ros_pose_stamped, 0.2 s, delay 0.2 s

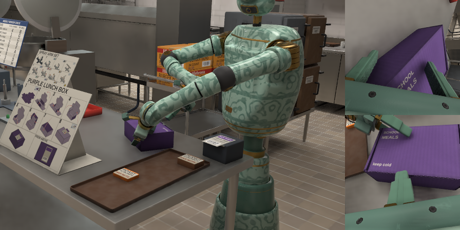R 442 8 1002, 74 32 -59, 39 -92 -1, 0. L 594 62 956, 3 -77 -63, -50 -56 66, 84. Base. Camera 1015 1577 1498, -34 -90 -28, -94 34 4
right_pose: {position: {x: 0.4419, y: 0.0077, z: 1.0023}, orientation: {x: -0.874, y: -0.176, z: -0.443, w: 0.093}}
right_gripper: {position: 0.0000}
left_pose: {position: {x: 0.5937, y: 0.0622, z: 0.9563}, orientation: {x: 0.875, y: -0.226, z: 0.124, w: 0.409}}
left_gripper: {position: 0.0845}
base: {forward: 0.0000, left: 0.0000, turn_left: 0.000}

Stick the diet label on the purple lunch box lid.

right_pose: {position: {x: 0.4423, y: 0.0078, z: 1.0023}, orientation: {x: -0.874, y: -0.176, z: -0.443, w: 0.093}}
right_gripper: {position: 0.0004}
left_pose: {position: {x: 0.5986, y: 0.0625, z: 0.9796}, orientation: {x: 0.877, y: -0.227, z: 0.126, w: 0.405}}
left_gripper: {position: 0.0840}
base: {forward: 0.0001, left: -0.0001, turn_left: 0.000}
